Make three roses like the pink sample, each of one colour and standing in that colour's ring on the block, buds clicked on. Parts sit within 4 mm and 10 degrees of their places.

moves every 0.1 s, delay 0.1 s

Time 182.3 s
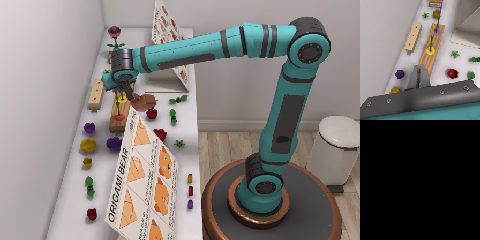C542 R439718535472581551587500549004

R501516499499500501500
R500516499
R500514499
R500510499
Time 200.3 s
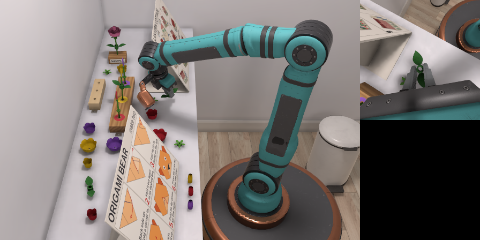C542 R486744562524594525572500431018

R453459471500452500500
R453458470500451500500
R453457469501451500500
R454456468501451500500
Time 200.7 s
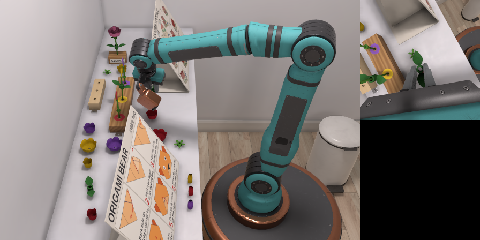C542 R471731552508594535598500480018

R454457467501451501500
R455458467500451501500
R455462466500453501500
R457468466500455501500
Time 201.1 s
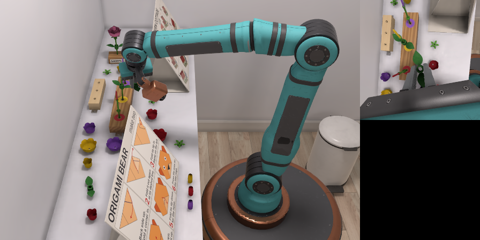C542 R455717541487593534593500536018

R461478468500460500500
R466488470500465500500
R473497475499471500500
R479504479499477499500
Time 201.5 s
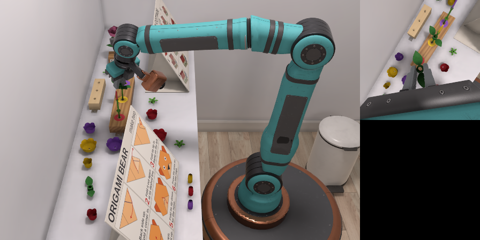C542 R442710531474593525568499573018

R485506485499483499500
R490506490499488499500
hold
R499501498
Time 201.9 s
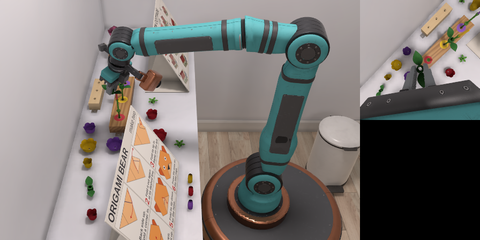C542 R437712525471594518552499585018

hold
hold
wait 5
R503499509
R506500519
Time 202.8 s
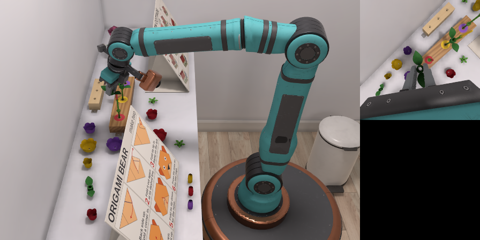C542 R437712525471594518551500586018

R508502527
R508506528
R506513520500500500500
R504519511
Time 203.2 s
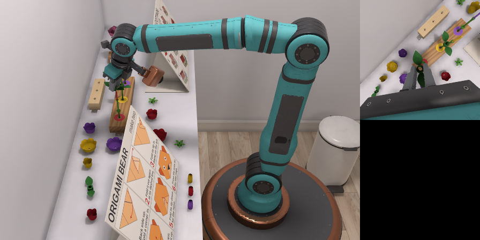C542 R439714533471594517551500586018

R502523503
R501523500
R501522499
R501521499
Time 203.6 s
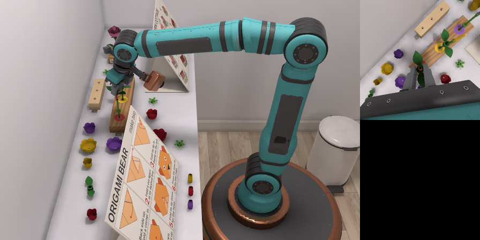C542 R439721535471594517551500586018

R501517499
R501516499
R501514499
R501516498
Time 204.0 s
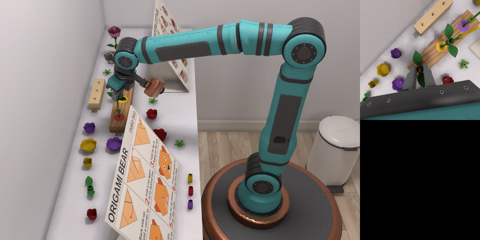C542 R439728535471594517551500586018

R501519498500499500500
R500523498
R500523498
R500521498
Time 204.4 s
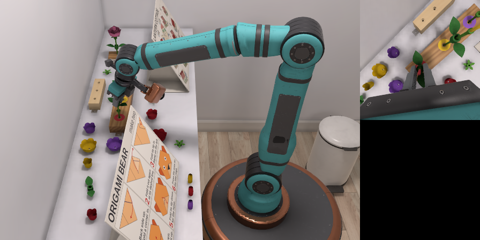C542 R439735534471594517550500587018

R501514499
hold
R501502500500499500509
hold
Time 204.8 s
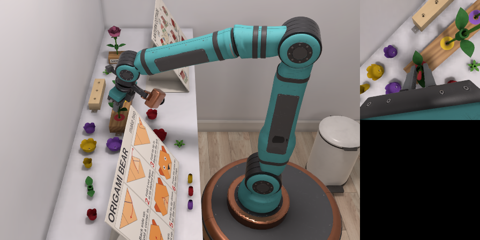C542 R439739534471594517550500587018

hold
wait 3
R501498500500500500510
hold
hold
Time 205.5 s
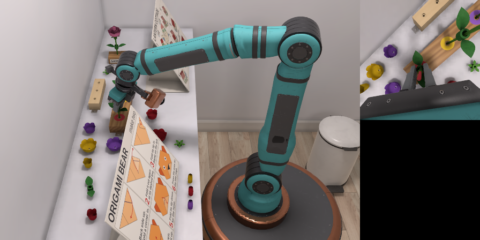C542 R439740534471594517549500587023

hold
R501493499
R501483499
R501471500
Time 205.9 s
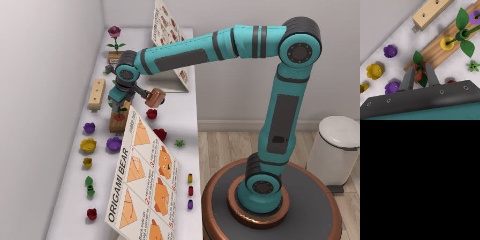C542 R439739534471594517549500587028

R501461500
R501456500
R501454500
R502457501500501500500
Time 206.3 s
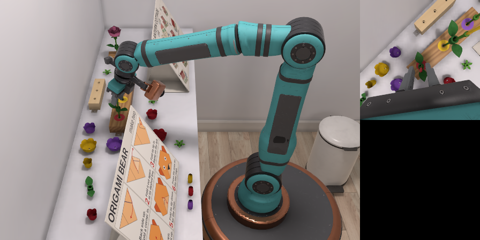C542 R439728534471594517549500587028

R504463503
R513473509500503500510
R525484519499506499500
R536497529499510498515
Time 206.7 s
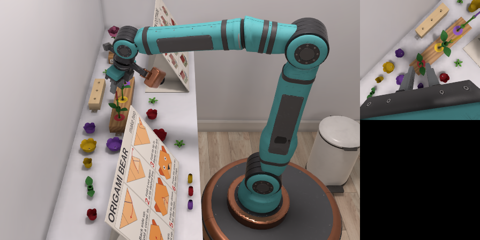C542 R440716535471594517550500586036

R542513534498512497500
R545530535497514496503
R546545535496514495500
R544553537495516494500
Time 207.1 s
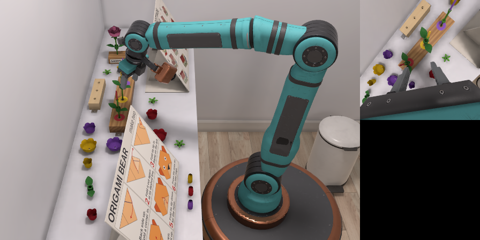C542 R452718545476595518561500580054

R539556538495517494500
R532553538495517495500
R524547535496516496500
R517537529497513497500
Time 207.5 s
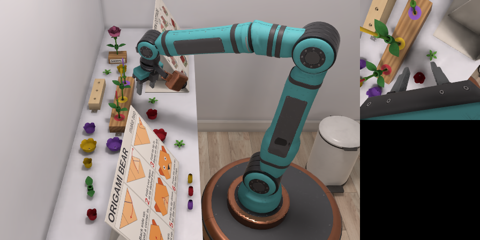C542 R465737558485598516574501567054

R511528522498510498500
R507518514499507498500
hold
hold
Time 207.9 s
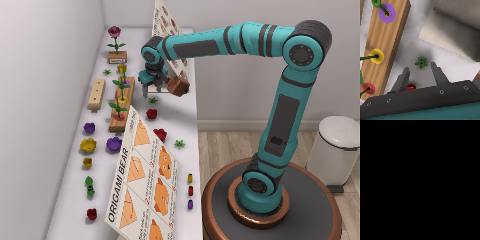C542 R470748567490598514582501557054

hold
hold
hold
R500499500
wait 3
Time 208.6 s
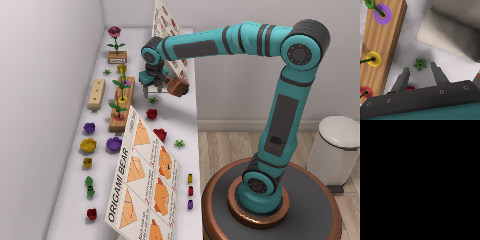C542 R470749567491599514583500555054

R501509499
R500519500500500501500
R500526500
R500524500
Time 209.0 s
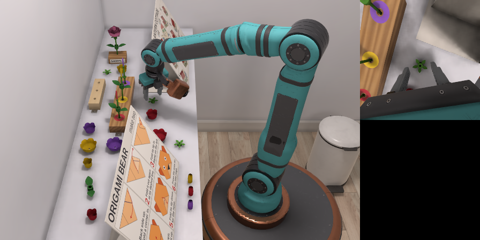C542 R470752567490598514583500555054

R501515499
R501507499
hold
R501499500500500500497
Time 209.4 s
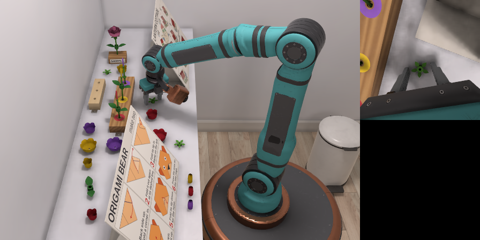C542 R470758567490598514583501555054

R501499500500500500496
hold
R500499499500500500497
hold
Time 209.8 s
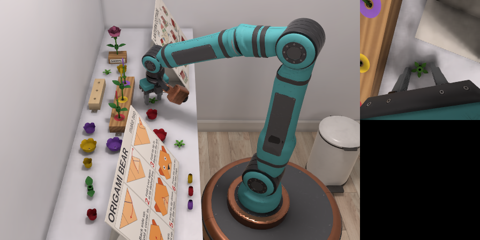C542 R470758567490598514583500555047

R500499499500500500497
hold
R501499500500500500497
hold
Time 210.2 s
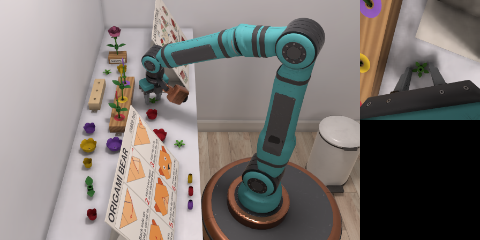C542 R470758567490598514583500555041

R501499500500500500497
hold
hold
R501499499501500500496
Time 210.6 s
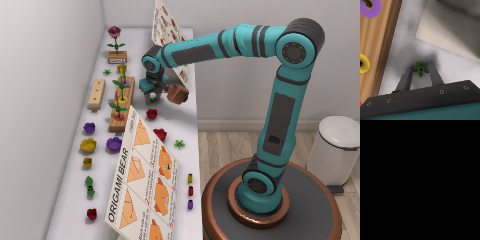C542 R470758567490599514583500555039

R501499499501500500509
R501498499500500500497
R501498499500500500496
R501498500500500500509
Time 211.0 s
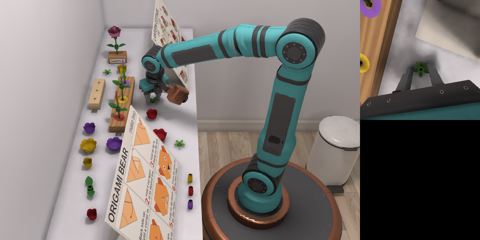C542 R470758567490598515583500555038

hold
R500499500500500500497
hold
hold
R501499499500500500496
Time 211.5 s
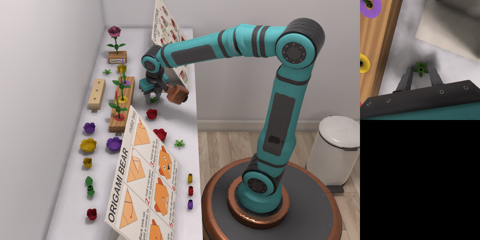C542 R470758567490598515583500555037

R501499499500500501509
hold
hold
R501489499
R500478498
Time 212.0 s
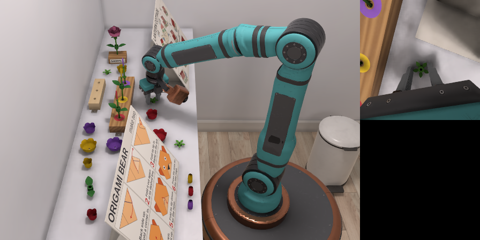C542 R470758567490598514583501555037

R498463494
R495453489500500500509
R489442481
R484436476
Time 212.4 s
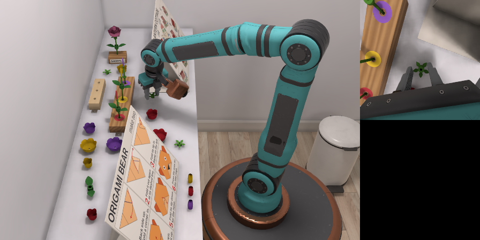C542 R469748566490598514583501555037

R477432473
R471432474
R466436478
R463443483
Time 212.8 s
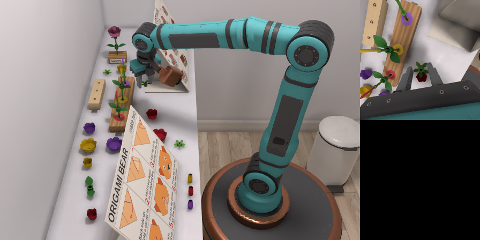C542 R462727558490598515583500555037

R462453488
R463463492500500500509
R465476497
R469486501
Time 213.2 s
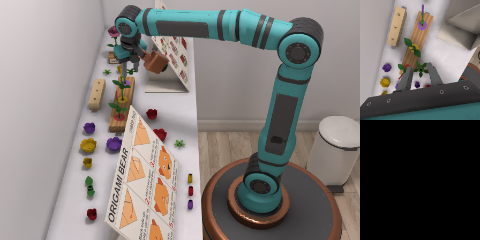C542 R450710553490598514583500555037

R476494504
R484497504
R492498502
R497499501
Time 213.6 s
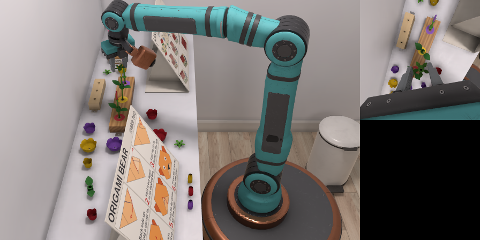C542 R441707554490598514583500555037

hold
hold
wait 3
R502499510
R503501521
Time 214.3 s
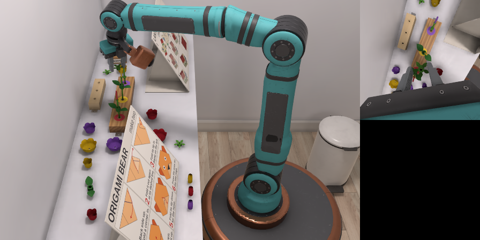C542 R440707554490598515583500555037

R503506526
R503510524
R503513514
R502513507
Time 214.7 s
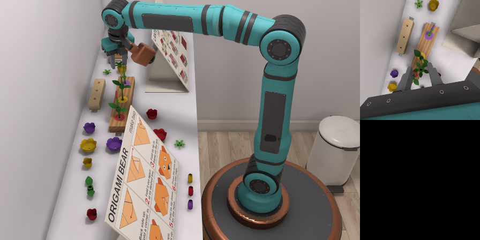C542 R440709561490598514583500555037

R501514501
R500515499
R500516498
R499516498
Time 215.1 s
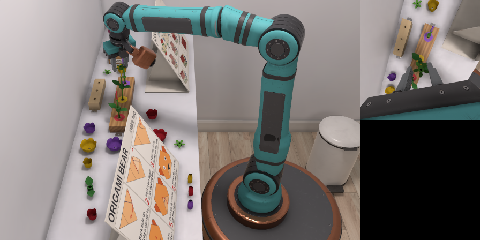C542 R440714563490598514583500555037

R499516498
R500516498
R500511498
hold
